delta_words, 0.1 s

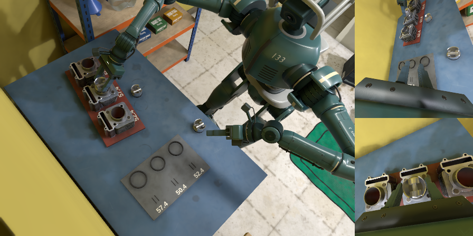R -194 939 650, -48 81 -34, -54 3 84, 56. L 233 863 414, -80 57 19, 60 71 36, 22. Base. Camera 1866, 11 87 47, 99 -13 0

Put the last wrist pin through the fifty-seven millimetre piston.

R right 1 down 11 near 1 tipaway 0 close 10 L down 1 B500500500
